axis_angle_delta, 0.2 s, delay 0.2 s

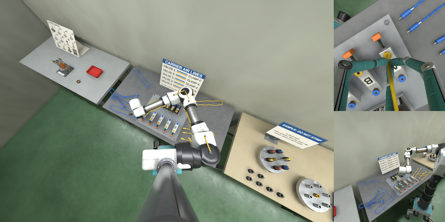R 413 213 98, 11 1 -99, 99 0 11, 1, tips 0 -10 199, 5 4 200, -3 4 199. Base. Head -2 69. Camera 30 -7 1143, 36 -1 -93, -4 -100 0

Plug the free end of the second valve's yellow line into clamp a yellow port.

position: 0.5 -0.1 0.5; rotation: -0.45 0.87 0.22 0.4; gripper: 2.7; thumb: 0.0 2.0 -0.8; index: -2.7 -1.6 -1.3; middle: 2.4 -1.6 -1.3
base: 0.0 0.0 0.0
